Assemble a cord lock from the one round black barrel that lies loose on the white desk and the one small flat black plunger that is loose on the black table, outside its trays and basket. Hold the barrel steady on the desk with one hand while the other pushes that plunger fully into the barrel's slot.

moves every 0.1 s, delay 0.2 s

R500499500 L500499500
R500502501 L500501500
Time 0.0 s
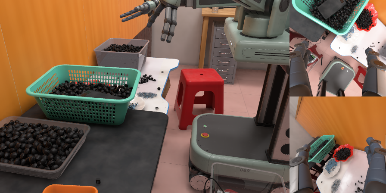C527 R479550576422518439450541576126t500425646i512574647m488574647e552538611 L509550476464593499465487593126t500575645i512426647m488426647e551502487

R500508501e500508500 L500507501e500508500
R500516501e500517500 L500516501e500517500
R500525500e500525500 L500525501e500526500
R500529500e500529500 L500530500e500529500
R500529500e500529500 L500529500e500529500
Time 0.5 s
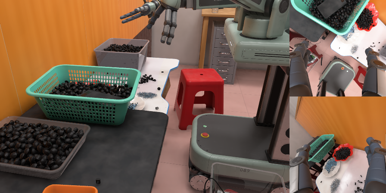C527 R479552576423518439450541576126t500425646i512574647m488574647e552540611 L509552476464593499465487593126t500575645i512426647m488426647e551505487

R500528500e500528500 L500528500e500528500
R500527501e500528500 L500527500e500527500
R500527501e500528500 L500527500e500527500
R500527501e500527500 L500526501e500527500
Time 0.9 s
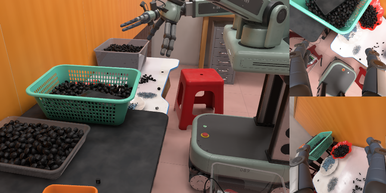C527 R479564576422518439450541576126t500425646i512574647m488574647e552550611 L509563476464593499465487593126t500575645i512426647m488426647e551515487

R500523500e500525500 L500523501e500524500
R500517500e500519500 L500516501e499518500
hold
hold
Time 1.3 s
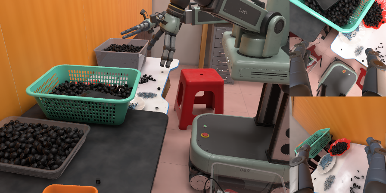C527 R479573576422518439450541576126t500425646i512574647m488574647e552560611 L509573476464593499465487593126t500575645i512426647m488426647e551525487

L500500500
hold
hold
hold
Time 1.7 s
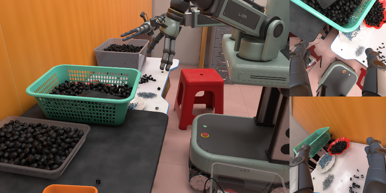C527 R479575576422518439450541576126t500425646i512574647m488574647e552562611 L509575476464593499465487593126t500575645i512426647m488426647e551527487

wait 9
R502501499500499498500t500507500i500492500m500492500 L497499493499499501500t500492500i500509500m500509500
R505503497501498495500t500512500i500488500m500488500 L494499485498498501500t500488500i500512500m500512500
R508505495502497493500t500511500i500489500m500489500 L491500474496496502500t500489500i500511500m500511500
R510507494503497491500t500509499i500490499m500490499 L488500467495495503500t500491500i500511500m500511500
R511509493503497489500t500507500i500489500m500489500 L486501461494495504500t500493500i500511500m500511500
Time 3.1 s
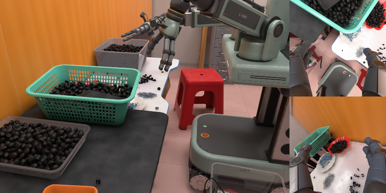C527 R480576575423519439450542576123t500429646i512569647m488569647e552562611 L508575474463593499464487593123t500571646i512431647m488431647e551527486

R513511491503496487500t500506500i500489500m500489500 L485501457494494504500t500494500i500511500m500511500
R515513490504495485500t500506500i500488500m500488500 L484502455494494504500t500494500i500511500m500511500
R517514489504494483500t500507500i500489500m500489500 L484502454493494504500t500494499i500511497m500511497
R517515489504494482500t500507500i500489500m500489500 L484502453493494504500t500493499i500511493m500511493
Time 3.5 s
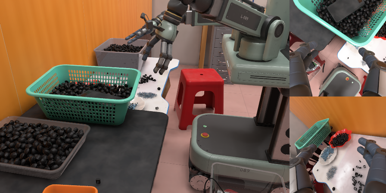C527 R484579573429531437453545576094t500442646i512553647m488553647e552559610 L503576460460591490459492591094t500558646i512447647m488447647e548528479

R517516489504494482500t500508500i500488500m500488500 L484502454493494505500t500492500i500512488m500512488
R517516490505495483500t500509500i500488500m500488500 L484503454494494505500t500491498i500512486m500512486
R517517490505494483500t500509500i500488500m500488500 L484504454494494505500t500491495i500511490m500511490
R517517489504494483500t500509500i500488500m500488500 L483504454493494505500t500491491i500511495m500511495
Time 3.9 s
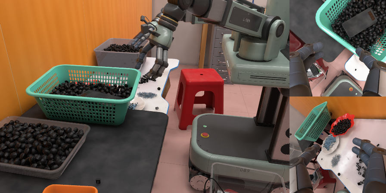C527 R490584569440546434457550575076t500449646i512542647m488542647e551556608 L498576446457589482453496588075t500551645i512459642m488459642e543529469

R517518489503494482500t500509500i500488500m500488500 L483504454493494506500t500490488i500510499m500510499
R517519489503494482500t500512500i500487500m500487500 L483505455494494506500t500489489i500505500m500505500
R516520489504494483500t500512500i500487500m500487500 L484506454494494506500t500490493i500505500m500505500
R516521489504494483500t500512500i500494500m500494500 L484507455494494506500t500493497i500504500m500504500
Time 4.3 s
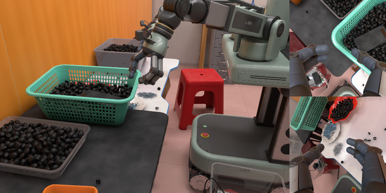C527 R497592565458562434463555575048t500461646i512526647m488526647e548555605 L491578427453583471447500585046t500538637i512475631m488475631e539533460

R516522490504494483500t500513500i500494500m500494500 L484507455494495506500t500494499
R516524491503494483500t500513500 L484508455494495506500t500495500
R516526491503494483500t500503499i500496499m500496499 L483509455494495506500t500496499
R515527491503494483500t500509496i500491497m500491497 L484511455494495506500t500495499i500502499m500502499
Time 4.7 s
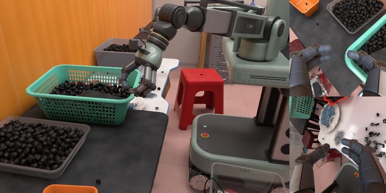C527 R502599561474571434469559575026t500473646i512516647m488516647e542556602 L486580412450579463441501581031t500528630i512480631m488480631e535537450

R514526492503495485500t500504499i500498499m500498499 L484512456494495506500t500499499i500501499m500501499
R512526494502495487500t500509498i500496498m500496498 L484514457494495506500t500497499i500503499m500503499
R510524495501496489500t500511497i500494498m500494498 L483515457494495506500t500498500i500499500m500499500
R507522497501497491500t500500501i500504501m500504501 L484518458495495506500t500498501
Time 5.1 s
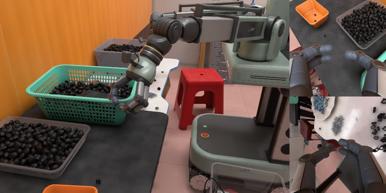C527 R509609558496577436477561576007t500485644i512509645m488509645e536561598 L479585394447571454436502577023t500522629i512482630m488482630e530543439

R505519498501498493500 L484520459495496506500
R504517499501498495500t500494503 L486522464496497505500
R503516500501498496500 L487523469496497504500
R503514500501499497500 L490522476497497503500
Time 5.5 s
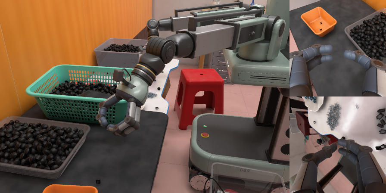C527 R512617556507578437481563576001t500490643i512508645m488508645e532567597 L474590380445565448432502573022t500521629i512481630m488481630e525552429

R502512501 L492521482498498503500
R501510501500500498500 L494518487
R500509501 L496517491499500501500
R500508501 L496514494
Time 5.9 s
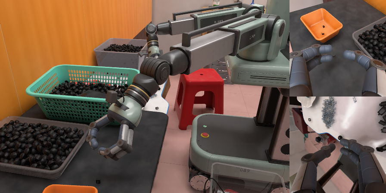C527 R513623556512578438483563576010t500486645i512513646m488513646e531572596 L470598369444561443429502571022t500520630i512481630m488481630e521561422

R500507502 L498512497499499500500
R500505502 L498509498
R500504502 L499507499
R500503501 L499504500
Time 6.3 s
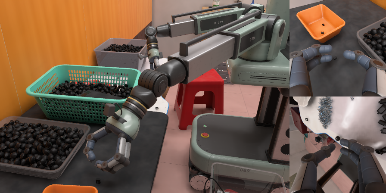C527 R513626556513578438484563576010t500486645i512513646m488513646e530575596 L468605366444559442429502570022t500520630i512481630m488481630e520567419

hold
hold
hold
hold
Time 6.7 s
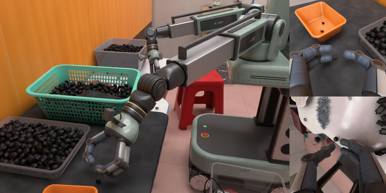C527 R513628556513578438484563576010t500486645i512513646m488513646e530576596 L468607365444559441428502570022t500520630i512481630m488481630e519569419

hold
R501498501 L500498501
L500497501
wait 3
Rt500510497i500502500m500502500
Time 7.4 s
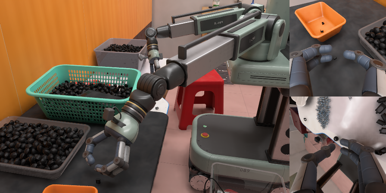C527 R514628556513578438484563576010t500486645i512513646m488513646e530576596 L468607365444559441428502570022t500520630i512481630m488481630e519568419

Rt500514495
Rt500512496
hold
hold
hold
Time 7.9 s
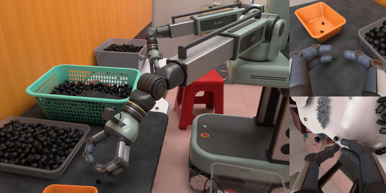C527 R514628556513578438484563576001t500496642i512515646m488515646e530576596 L468607365444559442428502570022t500520630i512481630m488481630e519568419

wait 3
L495503496498501502500
L490508493496501503500
L488513491495501503500
L490513494496501502500
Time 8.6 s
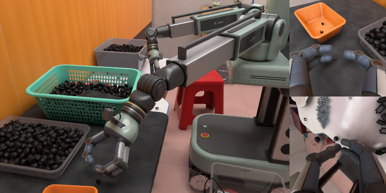C527 R514628556513578438484563576000t500499641i512515646m488515646e530576596 L467607365444558441429502570022t500520630i512481630m488481630e519569419

L494511497497500502500
L497509500
L499505503499500501500
L500501505
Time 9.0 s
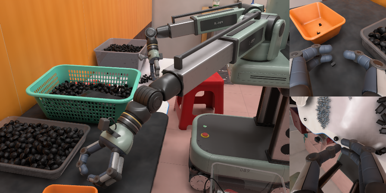C527 R514628556513578438484563576000t500499641i512515646m488515646e530576596 L464612362441553439429503571022t500520630i512481630m488481630e517575418

L501499506
L501498506
L502494505
L503489505
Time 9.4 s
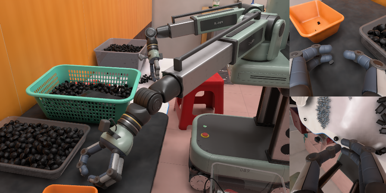C527 R514628556513578438484563576000t500499641i512515646m488515646e530576596 L463613364441553439429503571022t500520630i512481630m488481630e517577419

L506488506
L508491509
hold
hold
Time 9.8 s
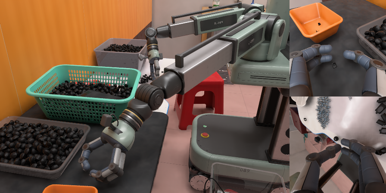C527 R514628556513578438484563576000t500499641i512515646m488515646e530576596 L464611365441553439429503571022t500520630i512481630m488481630e518575421

hold
L500498501
hold
L499498501
L491499499500497500500
L483500498500494500500
L483504498500494500500
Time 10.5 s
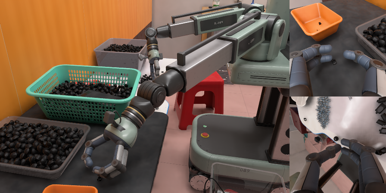C527 R514628556513578438484563576000t500499641i512515646m488515646e530576596 L466610367441553439429503571022t500520630i512481630m488481630e519574422

L488509499500496500500
L496511500
L500509502
L504505505
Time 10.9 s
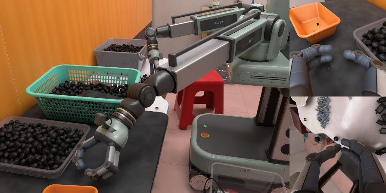C527 R514628556513578438484563576000t500499641i512515646m488515646e530576596 L461612366445553436425503566022t500520630i512481630m488481630e513576423

L507502509
L512500515
L516499520
L519499523
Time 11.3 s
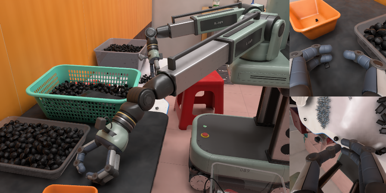C527 R514628556513578438484563576000t500499641i512515646m488515646e530576596 L462615367445553435425503566022t500520630i512481630m488481630e513578424

L520498525
L521498526
L521498526
L521499526
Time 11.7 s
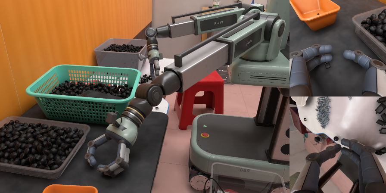C527 R514628556513578438484563576000t500499641i512515646m488515646e530576596 L468615375445553435425503566022t500520630i512481630m488481630e519578431

L521499525
L521499525
L521499525
L521499525
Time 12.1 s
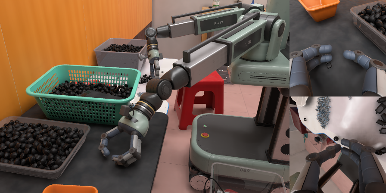C527 R514628556513578438484563576000t500499641i512515646m488515646e530576596 L474615383445553435425503566022t500520630i512481630m488481630e527578440

L520499524
L518499521
L514499517
L510499513
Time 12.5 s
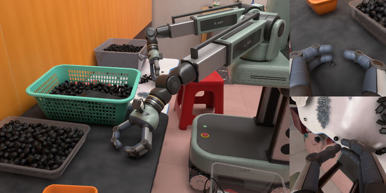C527 R514628556513578438484563576000t500499641i512515646m488515646e530576596 L482615392445553435425503566022t500520630i512481630m488481630e534577448

L507498509
L504494505499501497500
L501489501498503494500
L500487499495508488500
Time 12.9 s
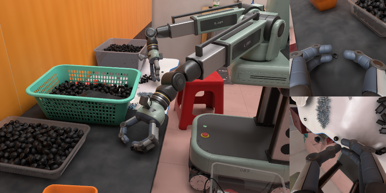C527 R514628556513578438484563576000t500499641i512515646m488515646e530576596 L487615397445553435425503566022t500520630i512481630m488481630e539577453

L501487500493513482500
L503489501491518475500
L504491502490522471500
L504493501489525469500
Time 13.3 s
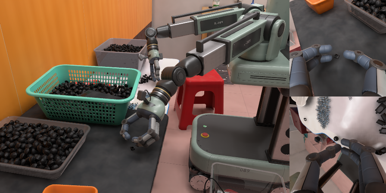C527 R514628556513578438484563576000t500499641i512515646m488515646e530576596 L487611398447557437431515571022t500520630i512481630m488481630e538573453

L505494501489527469500
L505495501490528470500
L505496502491529470500
L504497502491530471500
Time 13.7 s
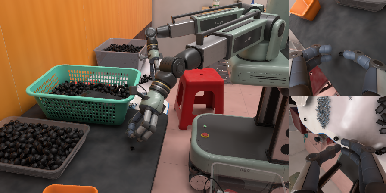C527 R514628556513578438484563576000t500499641i512515646m488515646e530576596 L488609398452566443459541582022t500520630i512481630m488481630e536566449

L503498502492532472500
L503498501493533473500
L504498501494533474500
L504498501494534475500
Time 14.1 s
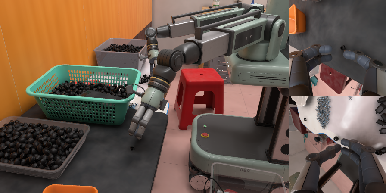C527 R514628556513578438484563576000t500499641i512515646m488515646e530576596 L490609399458576451507557582022t500520630i512481630m488481630e534560445

L504499501495535476500
L504499501496536477500
L504500501497536478500
L504500501498537479500
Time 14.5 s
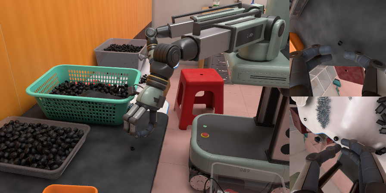C527 R514628556513578438484563576000t500499641i512515646m488515646e530576596 L492609399467586461561551561022t500520630i512481630m488481630e531556440

L504500501499538480500
L503500501499539481500
L503500501500539483500
L503500501501539484500
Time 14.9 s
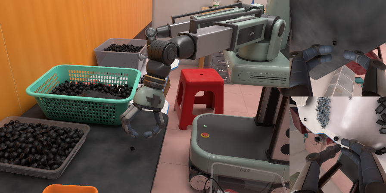C527 R514628556513578438484563576000t500499641i512515646m488515646e530576596 L494609400475593472591532525022t500520630i512481630m488481630e527553434

L504501501502540485500
L504502501503540486500
L504502501504540487500
L503503501505539488500
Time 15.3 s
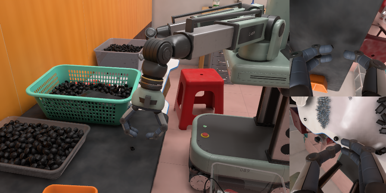C527 R514628556513578438484563576000t500499641i512515646m488515646e530576596 L495610400482597481598515485022t500520630i512481630m488481630e523551429

L503503501505537490500
L503504501505531492500
L503503501504525494500
L502504501504519496500
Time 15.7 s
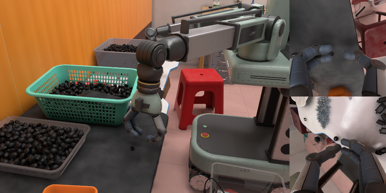C527 R514628556513578438484563576000t500499641i512515646m488515646e530576596 L496611401493600494577502437022t500520630i512481630m488481630e518551422

L501504500503514497500
L501503500502508498500
hold
L500499501500501500500
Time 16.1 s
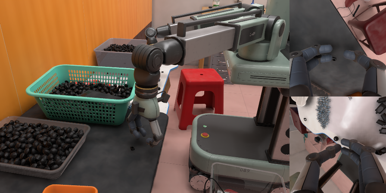C527 R514628556513578438484563576000t500499641i512515646m488515646e530576596 L497613401498600500558502419022t500520630i512481630m488481630e516552419

L500499501
hold
L500499500500499500500
L497498500500491500500
L493498500500481501500
